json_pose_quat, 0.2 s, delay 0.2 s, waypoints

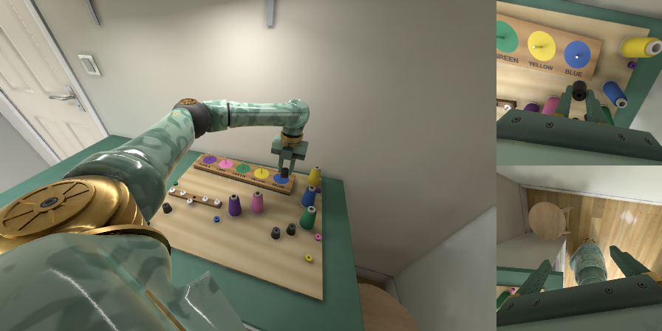R 388 -326 220, 0 0 -100, -65 -76 1, 110. L 562 331 132, -1 0 -100, 43 -90 0, 25. Base. Head 48 39. Camera 139 64 545, 52 58 -63, 74 -67 0
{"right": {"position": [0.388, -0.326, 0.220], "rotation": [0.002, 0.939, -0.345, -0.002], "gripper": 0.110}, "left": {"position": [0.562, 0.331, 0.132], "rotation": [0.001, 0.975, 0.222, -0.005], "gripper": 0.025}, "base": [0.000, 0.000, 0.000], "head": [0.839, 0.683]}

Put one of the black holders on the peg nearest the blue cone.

{"right": {"position": [0.388, -0.327, 0.220]}, "left": {"position": [0.599, 0.366, 0.116], "rotation": [-0.002, 0.975, 0.222, 0.000], "gripper": 0.000}, "head": [0.837, 0.684]}
